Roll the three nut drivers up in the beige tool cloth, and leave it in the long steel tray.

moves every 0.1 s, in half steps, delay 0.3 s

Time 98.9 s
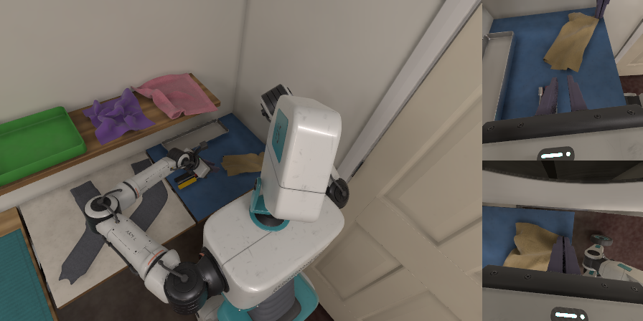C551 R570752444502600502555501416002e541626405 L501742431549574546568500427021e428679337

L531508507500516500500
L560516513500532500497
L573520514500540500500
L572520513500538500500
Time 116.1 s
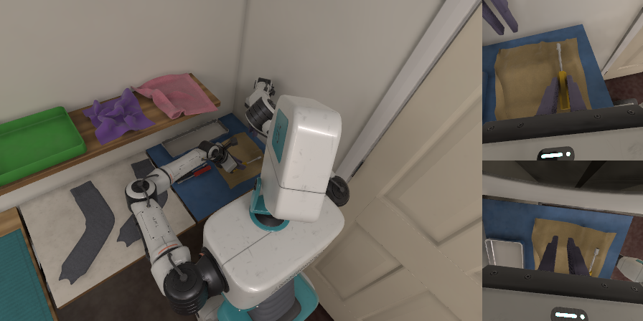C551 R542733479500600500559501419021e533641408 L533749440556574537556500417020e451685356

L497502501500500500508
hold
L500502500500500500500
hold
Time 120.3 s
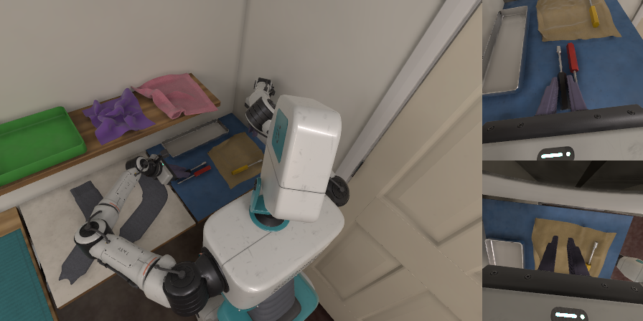C551 R542733479500600500559501419021e533641408 L470752429556569545563500422020e424692325

L515466507
L533438515
L560452529500504500500
L582486538
L591500543500504500500
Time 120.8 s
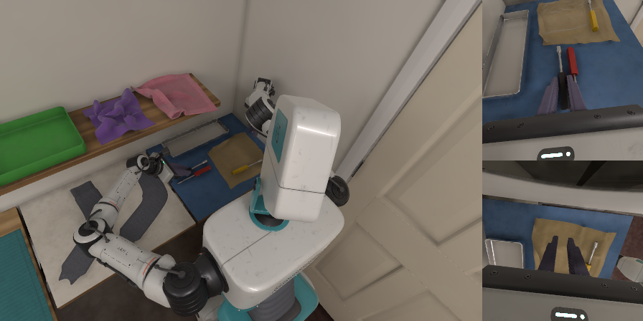C551 R541733478500600500559501419021e533641408 L473745430556569545563500422020e423689326

L594500542500504500500
L594500542500504500500e549492562
L593500544500504500500
L591498543502504501500
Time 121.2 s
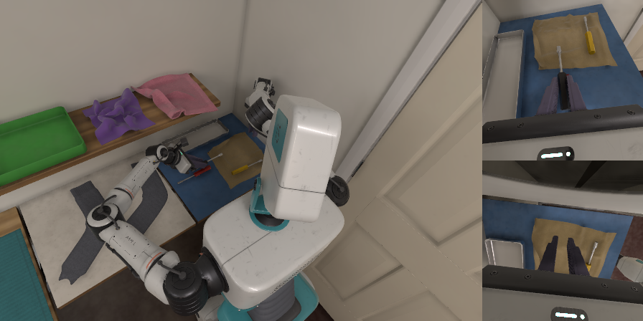C551 R542733479500600500559501419021e533641408 L493744439558570543560500420020e432688339

L590500540502504501500
L586506540501504498500
L576516536500504500500
L548532522
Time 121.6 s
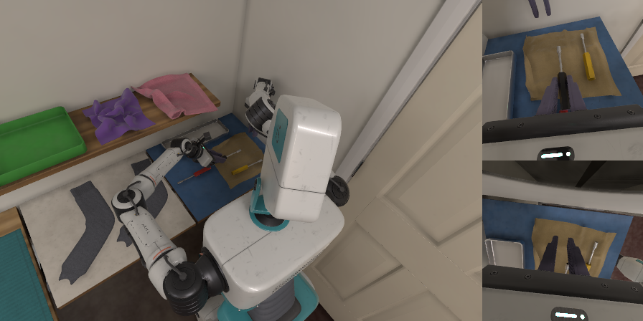C551 R542733479500600500559501419021e533641408 L513744448559570541557500418020e445687351

L516542508502500501504
L500530500
L498512499501500498510
L500502500500500500508
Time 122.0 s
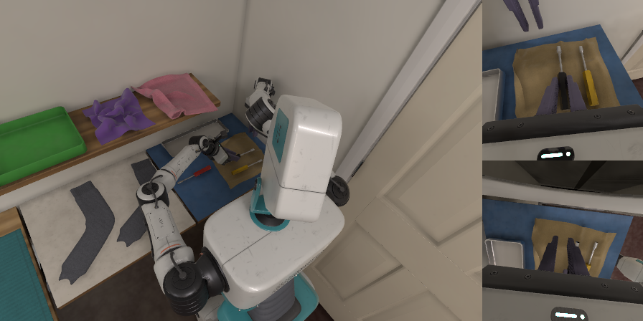C551 R542733479500600500559501419021e533641408 L524750453560570540555500417020e456691357

hold
L499500502
hold
hold
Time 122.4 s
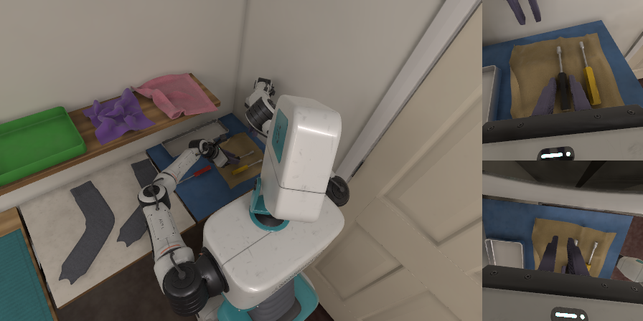C551 R542733479500600500559501419021e533641408 L524752453560569540555500417028e457692357

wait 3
L479474485
L455450471499498502500
L434460458499496502500
L425486450497496501500
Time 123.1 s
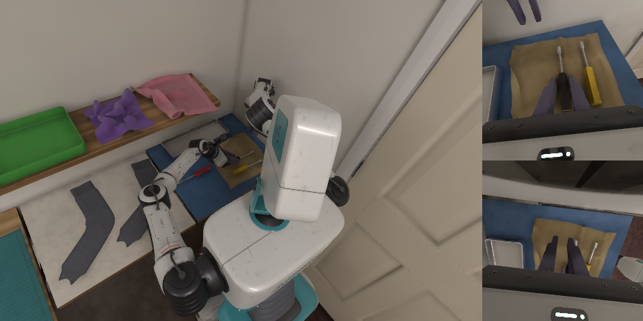C551 R542733479500600500559501419021e533641408 L524751452560569540555500417028e454691356

L419498449496498502500
L417498448496498502500
L417498448496498502500
L417498448498496503500
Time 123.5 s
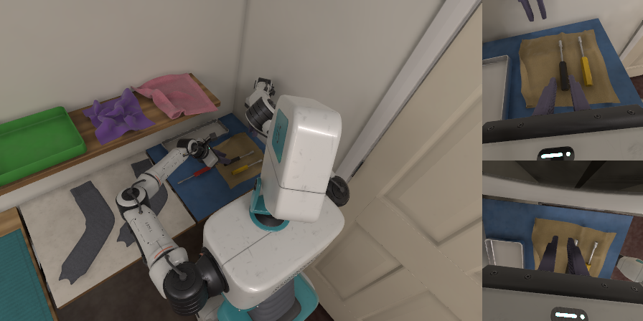C551 R542733479500600500559500419021e533641408 L509744443558571541558500418028e438686346

L419498449
L419498449497498501500e459490440
L419498449496496502500
L424498452
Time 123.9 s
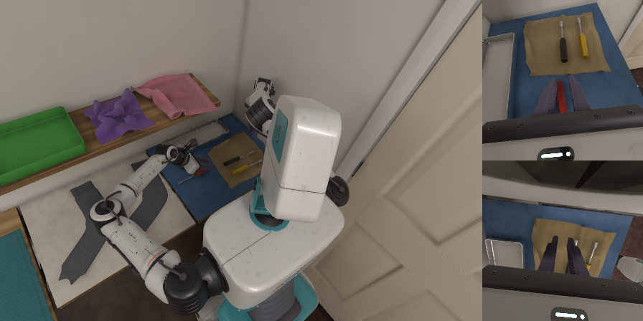C551 R542733479500600500559500419021e533641408 L490744432555573542560501420028e426685332

L453500470
L485502491497500501500
hold
L502500501
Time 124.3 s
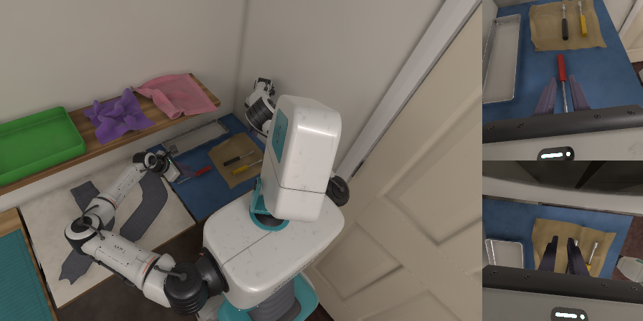C551 R541733478500600500559501419021e533641408 L473743421553574542562500421028e419683321

L500502500
L505518503
L508534507
L509540508
